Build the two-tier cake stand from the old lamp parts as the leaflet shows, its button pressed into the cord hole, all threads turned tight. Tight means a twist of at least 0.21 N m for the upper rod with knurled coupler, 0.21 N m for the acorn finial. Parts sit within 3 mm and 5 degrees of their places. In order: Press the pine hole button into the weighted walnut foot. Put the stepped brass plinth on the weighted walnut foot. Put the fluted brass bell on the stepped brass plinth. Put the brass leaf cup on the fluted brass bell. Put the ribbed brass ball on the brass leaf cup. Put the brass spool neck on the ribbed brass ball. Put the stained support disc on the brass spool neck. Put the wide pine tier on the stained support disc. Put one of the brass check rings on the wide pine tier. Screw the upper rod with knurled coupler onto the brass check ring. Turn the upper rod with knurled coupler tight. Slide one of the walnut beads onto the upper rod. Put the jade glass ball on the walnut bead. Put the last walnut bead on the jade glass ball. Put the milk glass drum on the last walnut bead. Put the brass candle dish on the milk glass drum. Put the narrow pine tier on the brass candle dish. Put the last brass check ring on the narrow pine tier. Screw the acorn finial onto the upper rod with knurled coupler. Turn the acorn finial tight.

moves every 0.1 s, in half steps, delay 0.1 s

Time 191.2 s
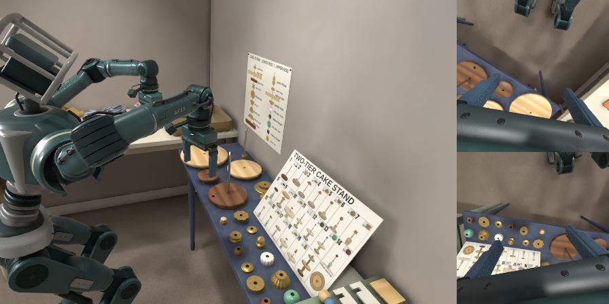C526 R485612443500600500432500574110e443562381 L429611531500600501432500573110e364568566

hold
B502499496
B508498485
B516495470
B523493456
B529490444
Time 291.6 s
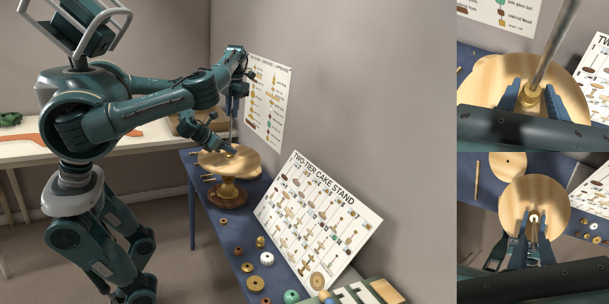C526 R509593510500600500578500438010e486552439 L512627511575554539546500411042e456583562

R500500500500564500500
R498500502500594502500e498490498
R498500502500606502500
R496500503501610504500
R497500505501610504500e496490499
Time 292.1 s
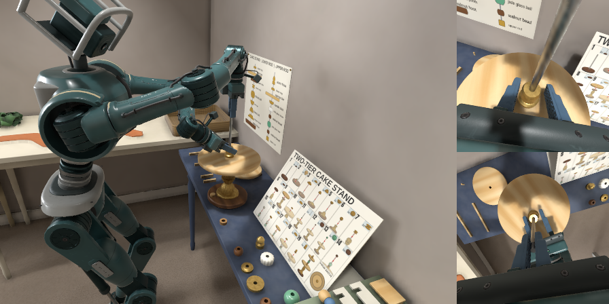C526 R509593509501600499507499400009e486550438 L512627511575554539546500411042e457583562

R497500505500610502500
R497500507500610502500
R497502507502608502500e498490498
R497502505502610502500
R499502504502608502500e498490498
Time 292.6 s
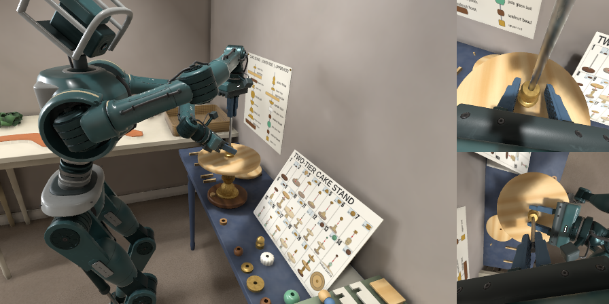C526 R509593509501600499418500443009e485547438 L512627511575554539546500411042e456583562

R499502506500610502500
R499502506500608502500e495486503
R499502506500608502500
R499502504500610502500
R501502504500610502500e493486504
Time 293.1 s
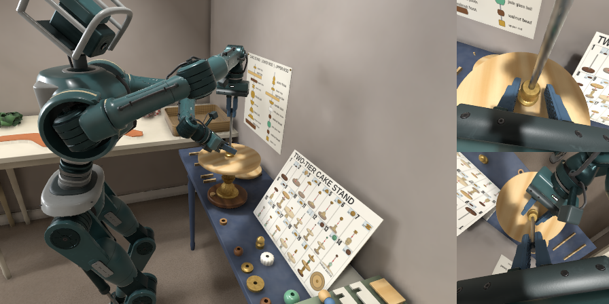C526 R509593509501600499409501540009e484544438 L512627511575554539546500411042e456583562

R501502504500610502500
R501502504500608502500
R501502504501608504500e493486504
R501502504501610504500
R503502504500610502500
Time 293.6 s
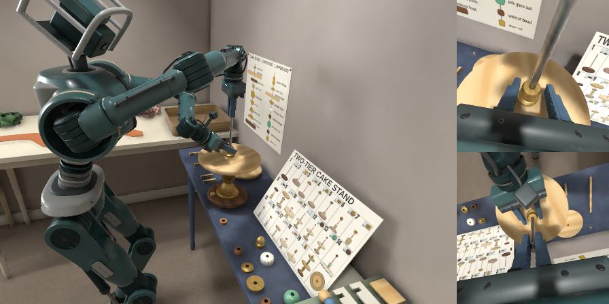C526 R508593509500600499488501599009e481539439 L512627511575554539546500411042e456583562

R503502504502610502500e492484502
R505502503502610502500
R505502503500610502500
R505502503500610502500e489484504
R504502501500610502500
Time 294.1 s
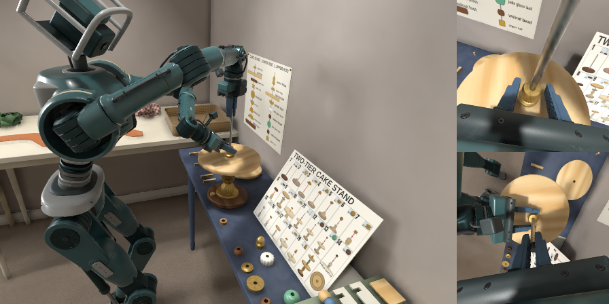C526 R508594510500600500579501562009e479535441 L512627511575554539546500411042e456583562

R504502499500606500500
R504502499500586500500e491486506
R504502499500562502500
R504502499498534502500
R502502500498512502500
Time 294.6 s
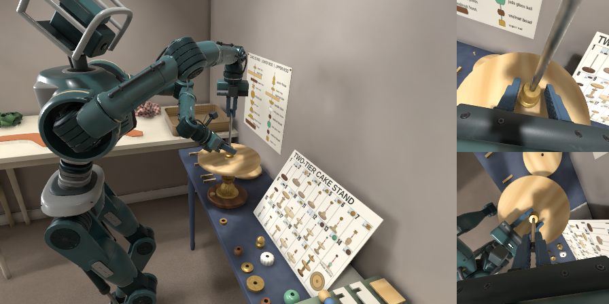C526 R508594510500600500600500498009e477532441 L512627511575554539546500411042e456583562

hold
hold
R504502499500484500510
R504502499500464500500
R502502500500434500500e508510498
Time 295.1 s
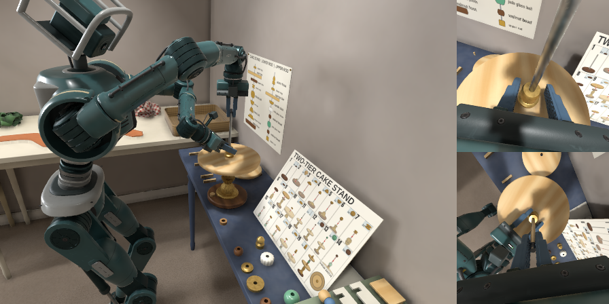C526 R509594510501600500600499509019e477533441 L512627511575554539546500411042e456583562

R500500500500406500500
R498498500500392500500e511516496
R500500500502392500500
R502500500502390500500e509516494
R502502498500392498500
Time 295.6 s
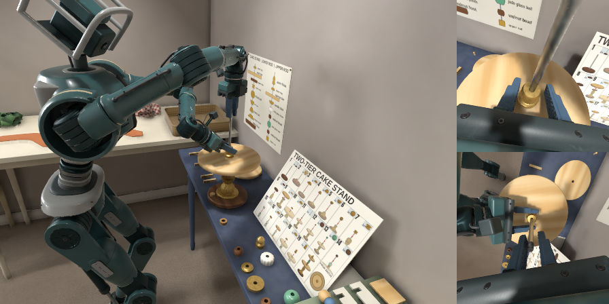C526 R509594510499600500549500587019e480537440 L512627511575554539546500411042e456583562

R500500500502392498500
R498500500502390500500e509514496
R500500500500390498500
R500500500502392498500
R502500500502392498500e505512497
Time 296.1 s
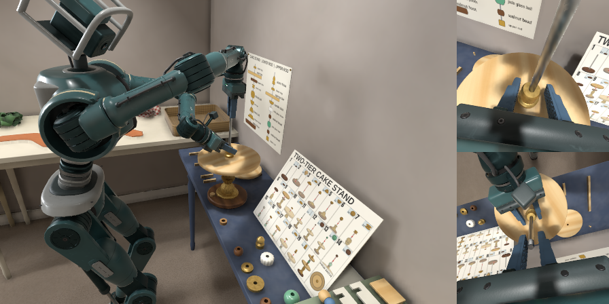C526 R509594510500600500450500587019e483542439 L512627511575554539546500411042e456583562

R502500500500390498500
R498500500500390498500
R498502500500390500500e506512499
R502500500502390500500
R500500500502390498500
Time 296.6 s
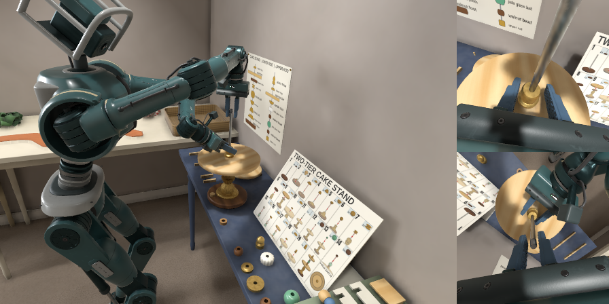C526 R509594510500600500400500501019e484545438 L512627511575554539546500411042e456583562

R500500500502392498500e504510499
R500500500500392498500
R500500500500390498500e502508502
R500500500502390500500
R500500500502390500500e502506500
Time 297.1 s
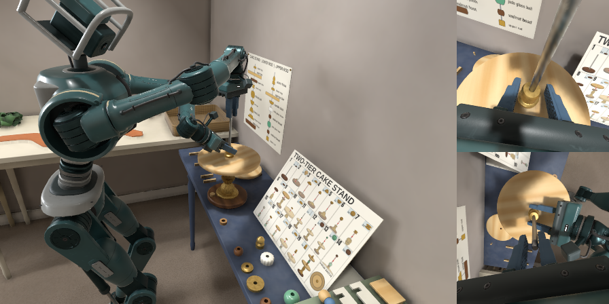C526 R509594510500600500447500415019e486548438 L512627511575554539546500411042e456583562

R500500500502390498500
R500500500502390498500
R500500500502392498500
R502500500502392498500e502506500
R500500500500394498500
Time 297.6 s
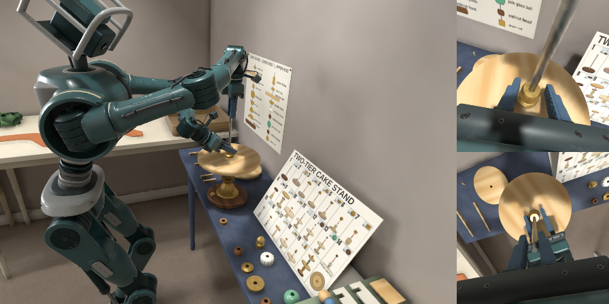C526 R509594510500600500546500411019e486551438 L512627511575554539546500411042e456583562

R500500500500412498500
R500502500500440500481
R500500500500482500500e500498498
R500500500500524500500
R500500500500564502500
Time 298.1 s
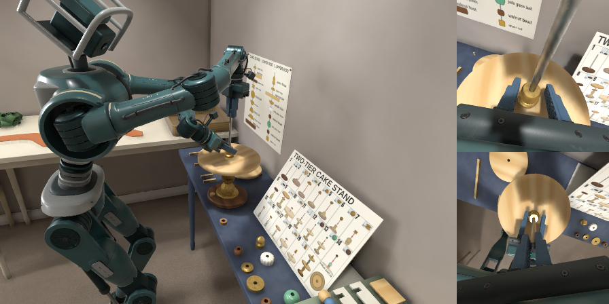C526 R509594510501600500575499434009e486552439 L512627511575554539546500411042e456583562

R500500500500594502500e498490498
R500500500500606502500
R498500502500608502500
R498500502501610504500e496488499
R497500505501604504500
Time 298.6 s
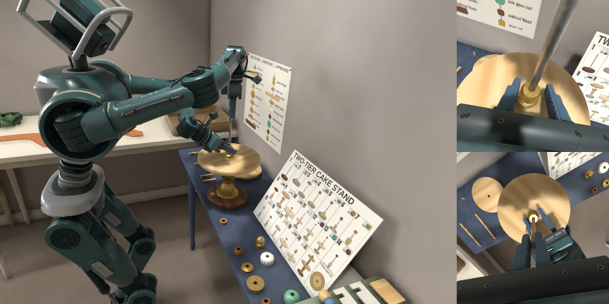C526 R509594509500600499488499401009e486549438 L512627511575554539546500411042e457583562

R497500505500578502500
R499500506502550502500
R499500504502538502500
R499500506502538500500
R499500506502536500500
